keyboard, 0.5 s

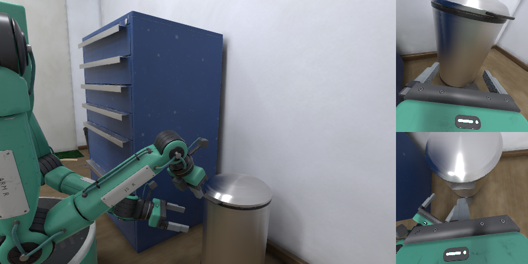R 13 324 640, 38 83 41, 74 0 -67, 0. L -38 469 729, 94 31 16, 17 0 -99, 110. Camera 715, 1 20 98, 100 -3 0

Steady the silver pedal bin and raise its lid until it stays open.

R> d6 f22 w7 L> d20 f8 w4
